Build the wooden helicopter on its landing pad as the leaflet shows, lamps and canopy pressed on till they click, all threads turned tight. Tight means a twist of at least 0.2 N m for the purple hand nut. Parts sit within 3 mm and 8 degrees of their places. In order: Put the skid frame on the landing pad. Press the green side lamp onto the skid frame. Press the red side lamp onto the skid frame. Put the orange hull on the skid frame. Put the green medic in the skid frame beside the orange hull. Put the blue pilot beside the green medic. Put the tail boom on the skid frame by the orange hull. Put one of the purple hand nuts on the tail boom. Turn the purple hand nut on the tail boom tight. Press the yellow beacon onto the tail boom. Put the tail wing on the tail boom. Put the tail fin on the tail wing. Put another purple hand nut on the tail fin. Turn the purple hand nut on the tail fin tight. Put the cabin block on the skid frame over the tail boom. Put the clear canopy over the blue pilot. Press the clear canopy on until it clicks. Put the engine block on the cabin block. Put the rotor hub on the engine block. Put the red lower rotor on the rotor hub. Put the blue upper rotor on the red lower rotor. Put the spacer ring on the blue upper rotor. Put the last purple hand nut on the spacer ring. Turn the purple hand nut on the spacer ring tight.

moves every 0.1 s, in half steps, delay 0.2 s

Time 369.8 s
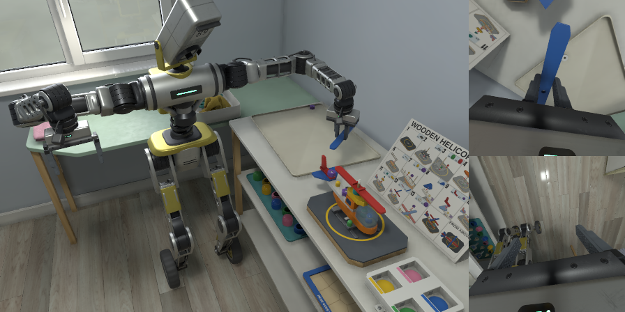C535 R381647458500600500409500459110e331623500 L596687548511598514420500560025e565632608

L484466396500524500500e508468411
L483470394500526500500e501470408
L483474394500526500500e495476404
L483480394497526499500e490480407
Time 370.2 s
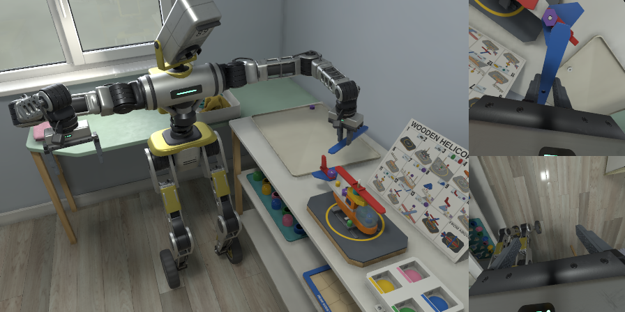C535 R381647458500600500409500459110e331622500 L592679527513598512432500574025e569626590

L483486393497526499500
L483490390500526500500
L483494393500526500500
L483498397499524498500
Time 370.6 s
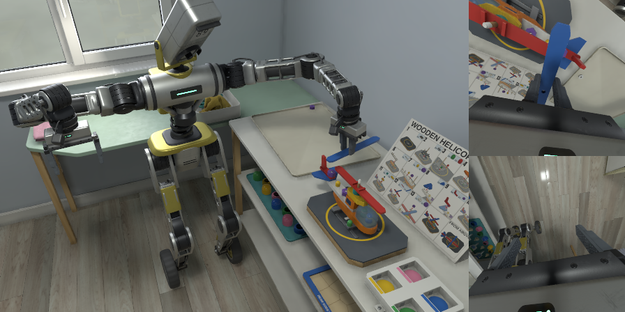C535 R381647458500600500409500459110e331623500 L589674504515599509448500585025e566621569

L486498404499522498500
L489504419500516500500
L490510434
L493516459497502499500
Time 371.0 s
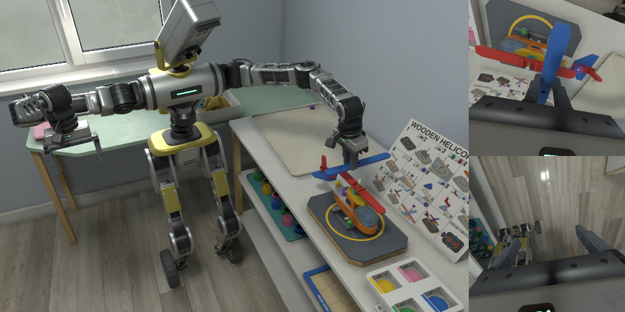C535 R381647458500600500409500459110e331623500 L585673482516598507464499593025e557622548

L497520479
L501514493
hold
hold
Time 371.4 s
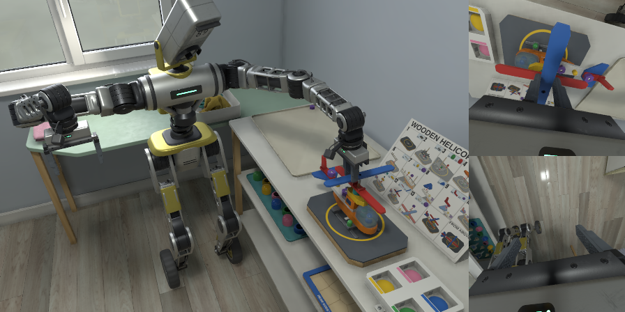C535 R381647458500600500409500459110e331623500 L583676472516599505468500595025e550624537

hold
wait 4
L503500501502498499500
L504502500
L502508499
